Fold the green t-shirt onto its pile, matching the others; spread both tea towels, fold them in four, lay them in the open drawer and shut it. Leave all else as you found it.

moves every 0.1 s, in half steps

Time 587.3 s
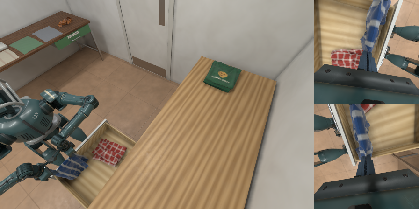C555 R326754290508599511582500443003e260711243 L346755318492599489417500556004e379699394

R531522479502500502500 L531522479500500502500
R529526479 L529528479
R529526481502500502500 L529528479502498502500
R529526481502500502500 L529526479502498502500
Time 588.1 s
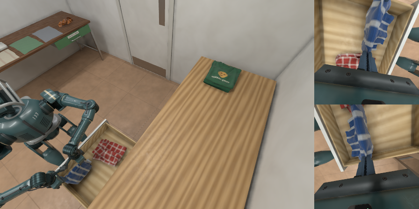C555 R339765281505599513582504443003e267716245 L359766309489599491417496556004e378706389

R533532477 L533532477500500502500e495518484
R533532477502500500500 L533532477
R533530477502500500500 L533532477
R529530479 L531530479
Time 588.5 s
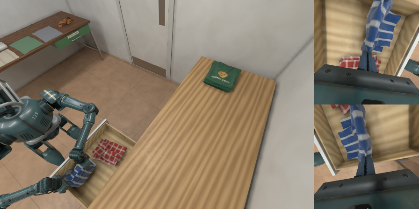C555 R346772276504599515582505443003e271719247 L365773305488599491418495556004e377710385

R527526481 L527526481
R527526483 L527526481
R527528483 L527526481
R527528483 L527526481
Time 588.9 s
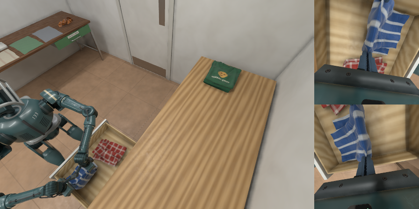C555 R352778272504599514582505443003e275721250 L371779301488599492418495556004e375713381

R527528481 L525526481
R527526481 L527526481
R527526481 L527526481
R527524481 L527524481
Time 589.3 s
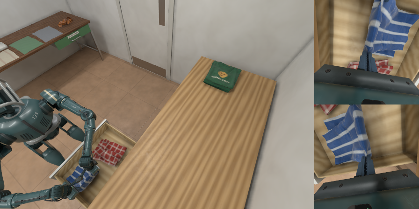C555 R357783269504599514582505443003e280724253 L377784297488599492418495556004e373717376

R525522483498500498500 L527522481498498498500
R525522483 L527520483498498496500
R527522481498500496500 L527520483498500496500
R527522481 L527520481498500496500
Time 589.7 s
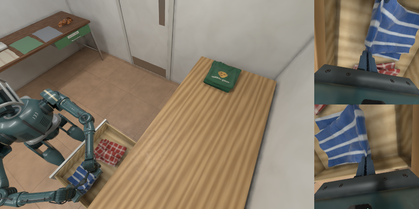C555 R363787265506599513582503443003e285725257 L382789293490599490417497556004e369720371

R525520481498500496500 L525520481
R525518485498500496500 L523518481498500496500
R523516485496500496500 L523516481496500494500
R523516483496500494500 L525516483496500494500
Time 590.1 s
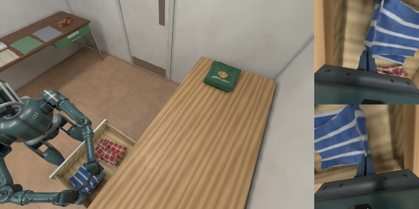C555 R367791262508599512582500443003e289727261 L387792290492599489417500556004e365722365

R523514485 L523514485498500494500
R514510489498500496500 L514510489
R506502498
hold
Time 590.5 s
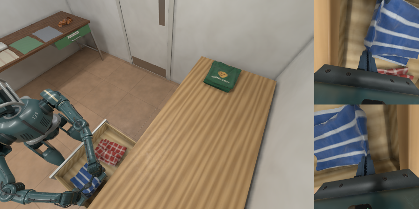C555 R370793260511599510582497443003e291728263 L390794288495599488417502556004e361724361

hold
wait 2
R502500498500500500513 L502498500498500500513
R502500498500500500533 L504498500496500500533
R502500498 L504500500
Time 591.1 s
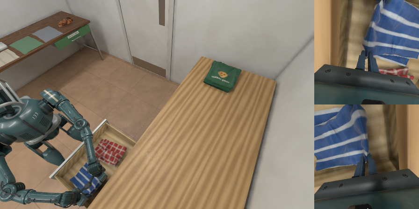C555 R371793259510599510582497443015e291728263 L390794288495599487418503556014e362723362

hold
hold
hold
hold
R500498500 L500496500
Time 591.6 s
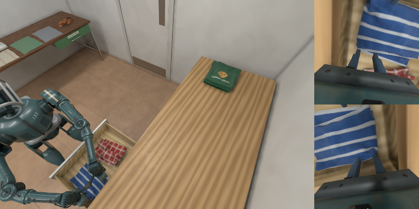C555 R371793259511599510582497443036e291728263 L390794288495599486417503556037e362724362

R500482500e498486492 L500482500
R498466500e495478486 L500466502e517476513
R496456500500500500503 L498458504500500500503
R494458502 L496456506
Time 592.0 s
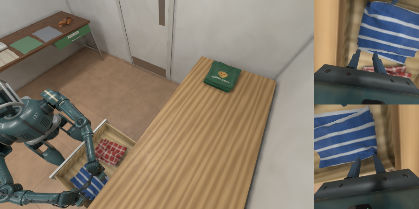C555 R371788259511599510582497443036e290724261 L390789288495599486417504556037e365720364

R484460509 L487460515
R473462517 L479462525
R465464522 L473464531
R465464522500498500500 L471466533
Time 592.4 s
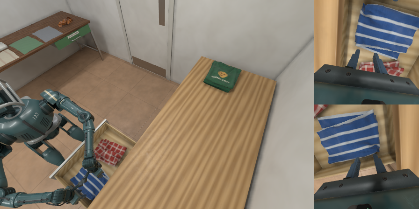C555 R366779262511599510582497443039e285721256 L387780292495599486417504556040e371715373

R465464522 L471466533
R465464522 L471464533
R465464522 L471464531
R465464522e471478481 L471464531e517474533
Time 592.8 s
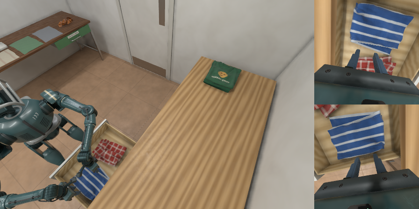C555 R358772267511599510583496444039e278719251 L381773299495599486417504556040e376711382

R465464522 L471464533e513470531
R465464522 L471464533
R465464524500500500500 L471466531
R469466519 L473468529
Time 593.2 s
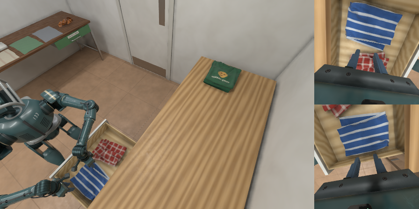C555 R351764271511599510583496444039e272715247 L375765306495599486417504556040e378705389

R479480513 L483478519
R492492504
R500500500500500502500 L500500500
hold
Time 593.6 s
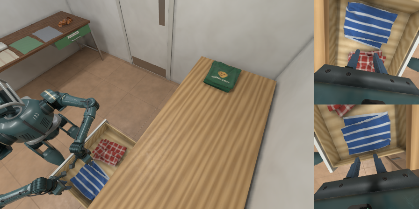C555 R348761273511599510582497444039e271714247 L373762308495599486417504556040e379704391

R500500504500498500506 L500500504500500500497
R501506516498486500500 L505498530502500498500
R501514530496474500510 L509494560502500494497
R502518538496468502500 L511492576502500492500
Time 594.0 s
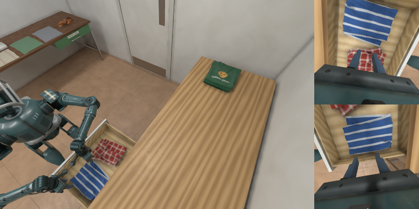C555 R348763276509599509587496452053e272714247 L373762314497599487417505556034e380703397

R502516540496468502507 L511494576502500492500
R502518538496466500500 L511494576502500494500
R502518540496466500507 L511494576502500494496e503488570
R502518540496466500500 L511492578504500492500
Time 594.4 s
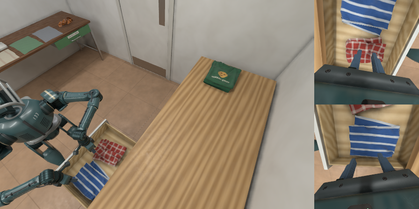C555 R349766284506599508596496474067e276716250 L375760330502599487418509556030e382702412

R504516538496468500507 L511494576504500492497
R502518538496468502500 L509494576504500494500
R502516538496468502508 L511492576502500494500
R502518538496466500500 L511492576502498492500
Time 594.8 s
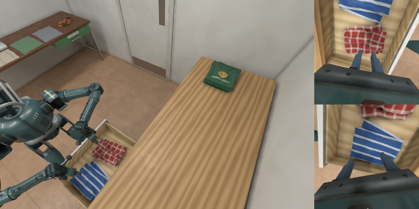C555 R349770292504600506600496497082e281717253 L378759346508599489418513556027e380701427

R502518538496466500507 L511494576502498492496
R502516538496468500500 L511494574502500492500
R502518538496468502500e527500519 L509494570502500494500
R499534534496470502500e521506517 L506496546502500496500e482496539
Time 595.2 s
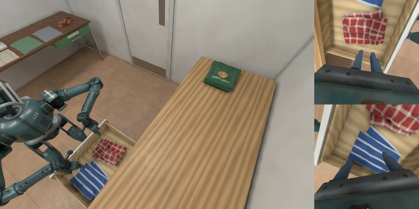C555 R349774300502600504598497522089e286718256 L380757361513599490419517556023e376702442

R499550530498474500500
R497560528498476500500
R497560530498476500500
R497560530496476500500 L500500500
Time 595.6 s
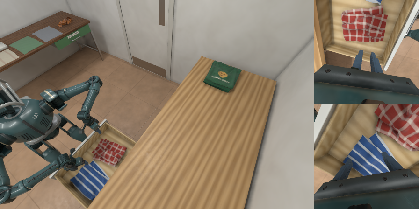C555 R349785306501600502592499539089e289723260 L380757363514599490419517556023e375701444

R497560530496476500500
R497560530498474500500
R497554526498476500500
R499534516498486500500
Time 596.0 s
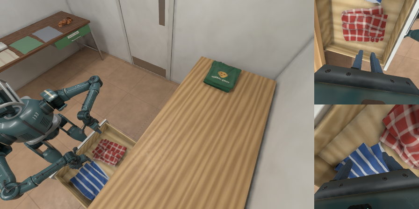C555 R348797312500600500583500555089e292729264 L380757363514599490419517556023e375701444

hold
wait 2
R500500500
R500502500
R500514500500498500500
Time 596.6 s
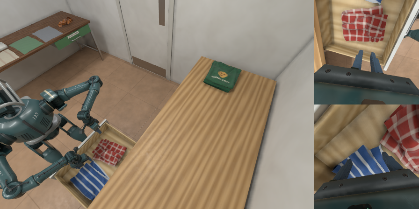C555 R348799313500600500582500557089e292730265 L380757363514599490419517556023e375701444

R502526498
R502534498500498500500
R500534498502498500500
R500534498
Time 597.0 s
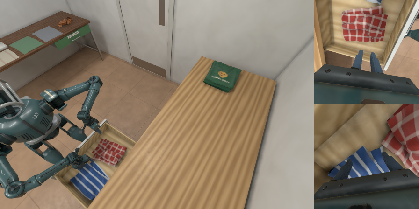C555 R348805313500600500581500558089e292733266 L380757363514599490419517556023e375701444

R500532498500498500500
R500520500
hold
hold
R500500500
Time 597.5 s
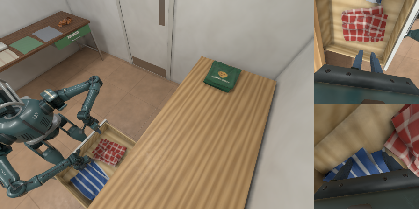C555 R348809312500600500581500559089e292735267 L380757363514599490419517556023e375701444

R500504500
R500506500
R500508502
R502506500
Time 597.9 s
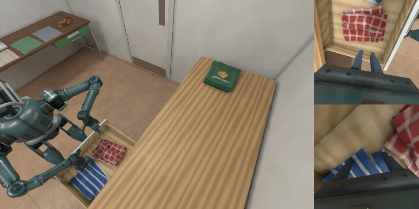C555 R348810312500600500581500559089e292736267 L380757363514599490419517556023e375701444

R500508500
R500508500
R500508500
R500508500
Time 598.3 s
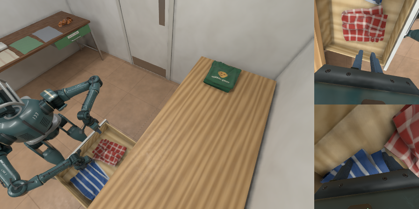C555 R349811312500600500581500559089e292736268 L380757363514599490419517556023e375701444

hold
hold
hold
R500506500502500498492
R502506502
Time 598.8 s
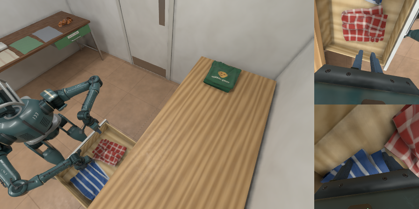C555 R349811312499600499581501559089e292736268 L380757363514599490419517556023e375701444

R506506504502500498490
R508506506
R506506506502500500492
R506506506
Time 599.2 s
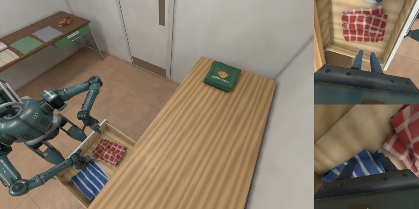C555 R349811313500600499581501559072e293736269 L380757363514599490419517556023e375701444

R506506508502500498494
R506506508
R506506506502500498493
R508506506
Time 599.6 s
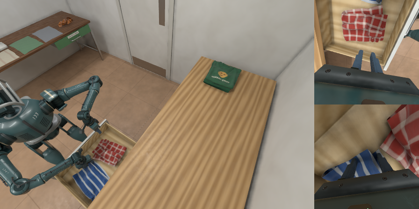C555 R351811314500600499581501559056e294736270 L380757363514599490419517556023e375701444

R508506506502498500493
R506506506
R504506506502500498500
hold
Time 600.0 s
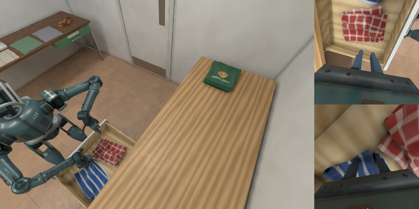C555 R352811315499600499581501559050e295736271 L380757363514599490419517556023e375701444

hold
hold
R502492502
R504482504
R506470504
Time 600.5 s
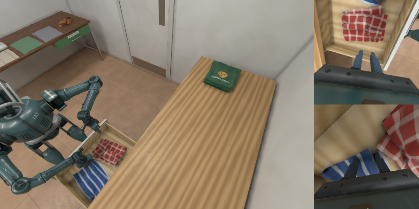C555 R353810315500600500581500559049e295736271 L380757363514599490419517556023e375701444

R506464504
R506460504
R504458504500502500497
R500450498500512500500
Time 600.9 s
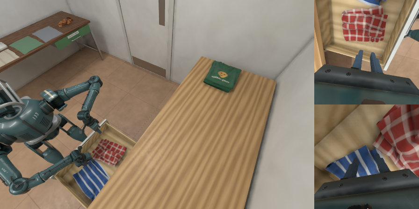C555 R354802316500600500581500558048e296732270 L380757363514599490419517556023e375701444

R494442490500522500494
R491436486500528500500
R489438486500530502495
R489438486500532502500
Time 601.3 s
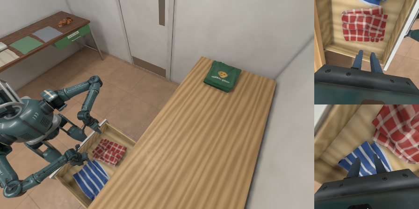C555 R352789314500600500590500543037e295727266 L380757363514599490419517556023e375701444

R489438486500530500496e491464480
R489438486500530500500e491466482
R489442486500528500500e493470486
R494464492500518500500e496484492
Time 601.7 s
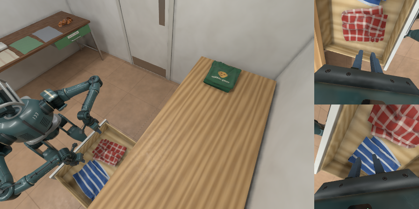C555 R350776311500600500598500522033e293721262 L380757363514599490419517556023e375701444

hold
hold
hold
hold
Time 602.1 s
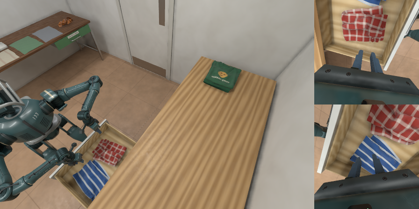C555 R350774311500600500598500519033e293720262 L380757363514599490419517556023e375701444

R482500507500512500496
R465500514500526498492
R455500518500532498500
R453502518500532498496
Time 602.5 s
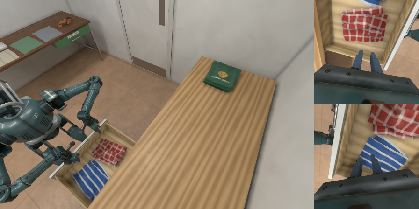C555 R343774314502600500600498502021e290721260 L380757363514599490419517556023e375701444

R453502518500530498500
R455502518500530498496
R455500518500532498500
R455500518500532498496
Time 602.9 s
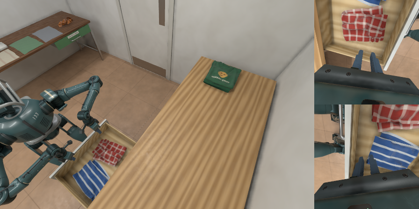C555 R333775317503600499598496480013e287722258 L380757363514599490419517556023e375701444

R455500518500532498500
R455502518500532498497
R455502518500530498500
R455500518498530498500
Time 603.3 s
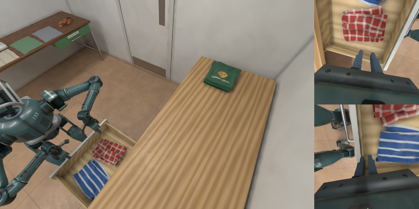C555 R323775321505600498591494459010e285724257 L380757363514599490419517556023e375701444

R455500518500532498500
R455504518500530498496
R455514516500520498500
R457522516498508498495e496512498
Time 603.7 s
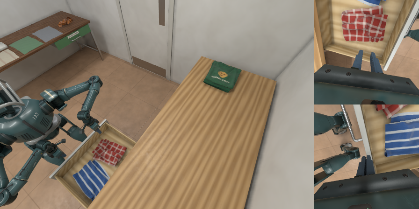C555 R314777325506600496582493444000e284727257 L380757363514599490419517556023e375701444

R457528514
R461532514
R474548509500498498500
R492564504
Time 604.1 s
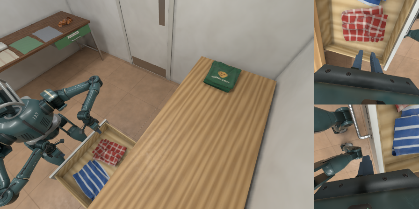C555 R308783327507600495582491444000e283731257 L380757363514599490419517556023e375701444

R500570500498500498500
R500566500
R500542500
R500516500
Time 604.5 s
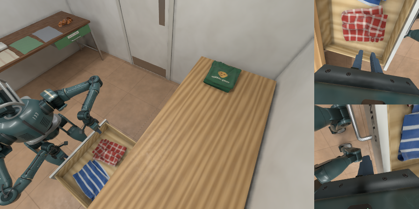C555 R308796327508599494582490444000e280738258 L380757363514599490419517556023e375701444

hold
hold
R508500496498500498500
R514500491498500496500
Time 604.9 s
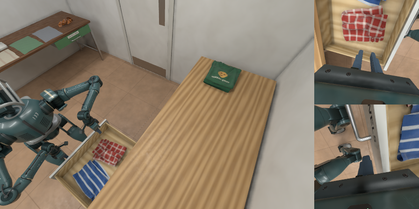C555 R308796326509599494582489444000e280738258 L380757363514599490419517556023e375701444

R517500487496500494500
R517502487496500494500
R517502487496500494500
R518502489496500494500
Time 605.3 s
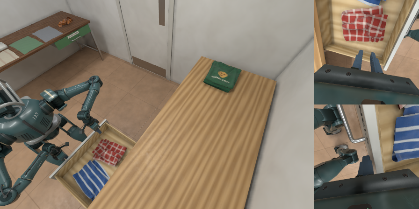C555 R312797323513599491582484444000e280737258 L380757363514599490419517556023e375701444

R517500487496500494500
R521500487496500494500
R529500481496502492500
R533500479496502490500
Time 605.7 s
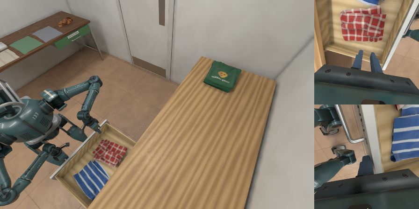C555 R314797322516598489582481445000e280736258 L380757363514599490419517556023e375701444

R533500479496502490500
R531500479494502490500
R525500483
hold
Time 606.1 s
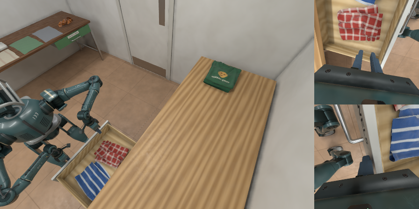C555 R317797320519597487581477446000e280735257 L380757363514599490419517556023e375701444

hold
R523500485496504494500
R535500476494504490500
R545500470493504488500
R543500470493502488500e502486496
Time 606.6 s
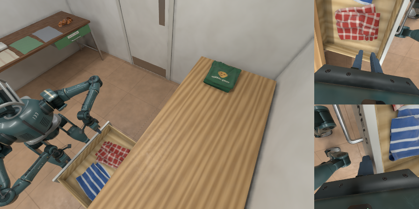C555 R321797317522597485580474446000e280735257 L380757363514599490419517556023e375701444

R543498470493502488500
R541498472492502490500
R541498470491504488500
R541498470493504488500
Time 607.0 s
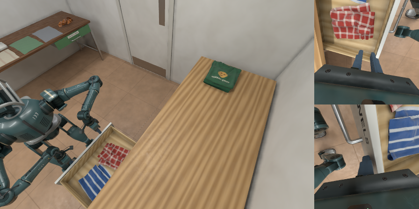C555 R327797313526595482578468447000e281733256 L380757363514599490419517556023e375701444

R543498468493504488500
R547498468491502488500
R547498466489502486500
R545498466491502486500
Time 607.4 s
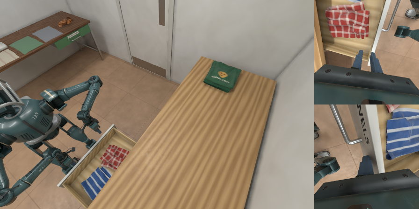C555 R334797309531592478576462448000e281732256 L380757363514599490419517556023e375701444

R545498466491502486500
R547496466491502486500
R547496466491502486500
R545496466491504486500
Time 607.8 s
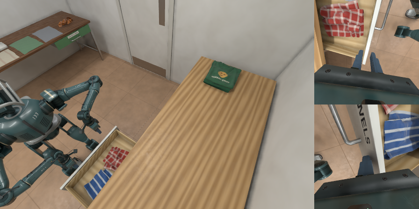C555 R341797304538589475574455450000e281732256 L380757363514599490419517556023e375701444

R545496466491504488500
R545496466491502488500e508490502
R545496466491502486500
R545494466491502486500
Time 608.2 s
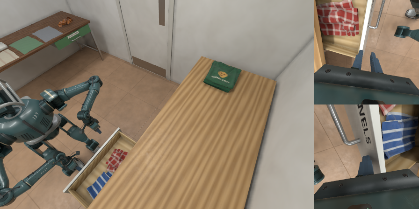C555 R347797300543586471571448452000e282731256 L380757363514599490419517556023e375701444

R545494466491504486500
R545494466491504488500
R545494466491502488500
R544494464491502486500
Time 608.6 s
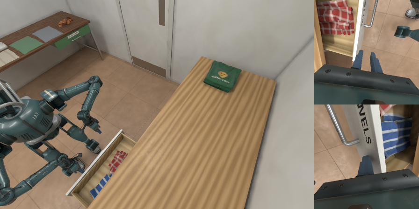C555 R354797295547582468567443453000e283731257 L380757363514599490419517556023e375701444

R544494464491502486500
R544494464491502488500
R544494464491504488500
R544494464491504486500
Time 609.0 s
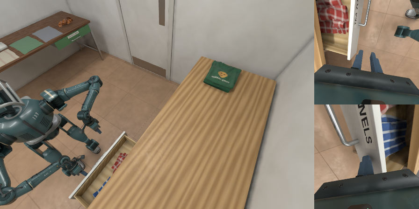C555 R361798290552578465564437456000e284731258 L380757363514599490419517556023e375701444

R544494464491502486500e510498508
R544494464491502488500e510494506
R542494464491502488500
R542494464491504488500
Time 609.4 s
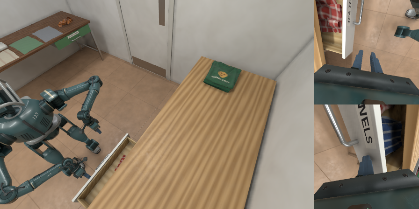C555 R368798286557573462560431459000e285731259 L380757363514599490419517556023e375701444

R541492466491504488500
R541492466494504490500
R541492466494502490500
R541492466491502488500
